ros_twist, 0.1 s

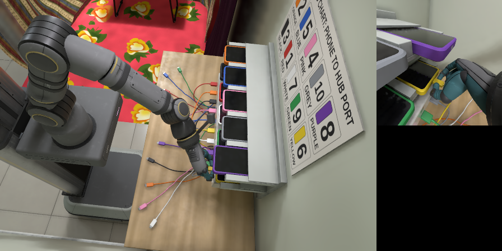R 540 -111 152, 59 -2 -81, 5 -100 6, 4, tips 15 26 91, 15 48 92, 5 37 53. Base. Camera 459 -325 832, -1 46 -89, 99 10 4

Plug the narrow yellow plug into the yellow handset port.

twist: {linear: {x: -0.007, y: 0.001, z: 0.024}, angular: {x: 0.00, y: 0.00, z: 0.00}}
gripper: {position: 0.006}
thumb: {thumb_x: -0.002, thumb_y: -0.016, thumb_z: 0.002}
index: {index_x: -0.001, index_y: 0.018, index_z: 0.003}
middle: {middle_x: 0.000, middle_y: 0.000, middle_z: 0.000}
cmd_vel: {linear: {x: 0.000, y: 0.000}, angular: {z: 0.00}}
